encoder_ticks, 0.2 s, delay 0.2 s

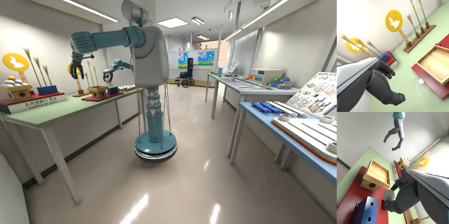R joints 33 40 -43 120 39 -56 8, 465 -99 890, 19 14 -97, 67 71 23, 18, tips 15 24 124, 15 70 125, 7 44 63. L joints 78 51 -76 109 55 -63 41, 535 187 952, 0 -1 -100, -94 35 0, 56, tips 15 -11 124, 21 -82 125, 4 -82 125. Torso joints 307. Base. Camera -155 1148 1036, 1 -93 -37, -100 -1 -1
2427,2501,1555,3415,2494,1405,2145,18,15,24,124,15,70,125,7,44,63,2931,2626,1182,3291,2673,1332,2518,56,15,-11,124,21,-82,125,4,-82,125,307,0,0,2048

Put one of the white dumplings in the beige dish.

2433,2246,1529,3297,2184,1360,2301,3,15,33,122,16,61,123,7,44,63,2930,2626,1182,3291,2673,1332,2517,56,15,-10,124,21,-82,125,5,-82,125,307,0,0,2048
